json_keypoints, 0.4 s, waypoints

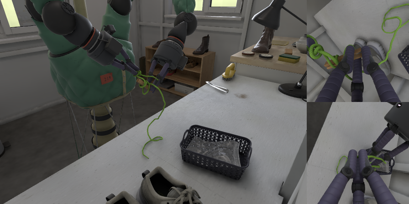R 434 -107 248, 23 71 -67, 35 58 74, 4. L 497 -96 202, 0 -71 -71, 0 71 -71, 14. Camera 877 -496 440, -60 65 -47, 74 67 -2
{"right": {"points": [406.8, -192.5, 327.6, 429.7, -114.3, 238.7, 438.2, -100.3, 256.4]}, "left": {"points": [496.9, -11.1, 286.7, 496.6, -83.9, 189.8, 496.5, -108.3, 214.2]}}

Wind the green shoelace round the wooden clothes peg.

{"right": {"points": [408.6, -257.9, 228.6, 431.7, -154.9, 170.7, 438.2, -148.1, 188.8]}, "left": {"points": [497.5, -11.1, 286.6, 497.1, -89.0, 194.8, 497.1, -103.1, 208.9]}}
